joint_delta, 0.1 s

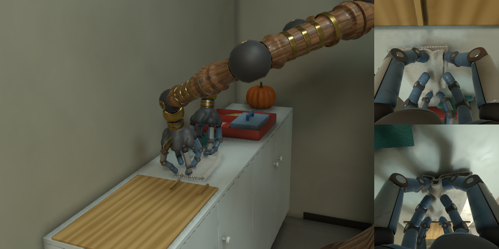R joints -58 80 116 71 108 67 21, 710 135 790, 0 28 -96, -72 67 20, 37, tips 0 -31 178, 29 0 178, 0 25 178, -27 0 177. L joints 53 77 -112 82 94 -58 -107, 714 309 791, 1 -28 -96, 70 69 -19, 52, tips 0 36 179, 35 0 178, 0 -36 179, -35 0 179. Torso joints 374. Base. Camera 56 1579 1391, 43 -85 -29, -90 -44 -4

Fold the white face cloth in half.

R500500500500500500500519t500490500i512500501m500514501r487500501 L499500500499500500500499t500500500i501501501m500500500r499500500 B500500500
